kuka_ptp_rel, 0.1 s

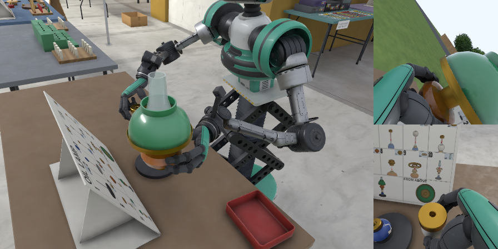R joints 63 23 -62 101 38 -61 76, 548 100 121, -5 58 -82, 100 5 -2, 35, tips 15 20 124, 24 70 125, 6 71 125, -10 43 56, -22 41 51. L joints 2 37 9 121 148 53 -23, 564 456 243, 100 0 5, 0 -100 4, 80, tips 13 3 125, 23 -91 126, 5 -93 125, -8 -30 77, -22 -42 51. Torso joints 201. Base. Camera 712 898 618, -34 -76 -55, -92 38 5

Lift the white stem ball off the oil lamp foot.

R: PTP_REL {A1 -1.53, A2 1.14, A3 -0.27, A4 -0.48, A5 -0.65, A6 2.12, A7 -0.41}
R: GRIP(20.7)
L: PTP_REL {A1 0.02, A2 -0.02, A3 -0.04, A4 -0.07, A5 -0.03, A6 -0.03, A7 0.02}
L: GRIP(65.1)
